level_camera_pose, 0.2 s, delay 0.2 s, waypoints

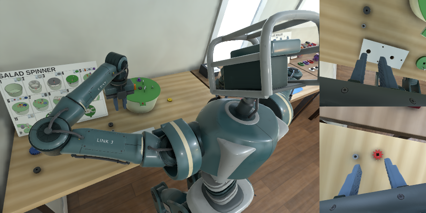R 439 609 788, 25 94 25, 77 -4 -64, 46. L -128 493 519, -1 100 -1, 90 1 44, 23. Base. Camera 695, 6 68 73, 100 -9 0
R610652447525594525577496436046 L468623380499600499590501544023 B500500500

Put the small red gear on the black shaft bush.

R612658447537591517544499410046
